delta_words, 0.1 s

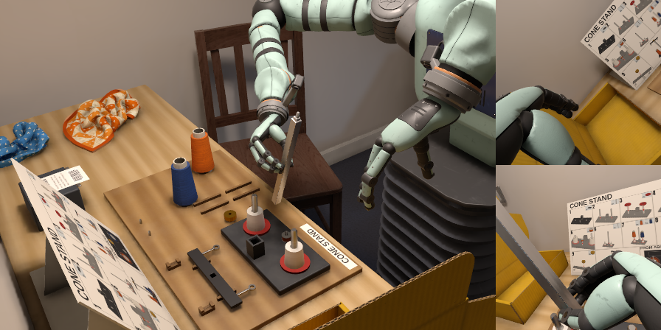R 29 549 843, 45 49 -74, -86 1 -52, 9, tips 13 24 104, 20 46 106, 5 46 105. L 161 388 538, 0 100 0, 89 0 46, 81, tips 13 10 103, 18 -89 104, 3 -90 105. Base. Camera 747, -3 54 84, 100 6 0

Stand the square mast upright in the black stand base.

R left 20 up 8 near 25 tipnear 8 tipright 4 close 9t502514496i499493498m500493497 L right 0 tipaway 0 B500500500
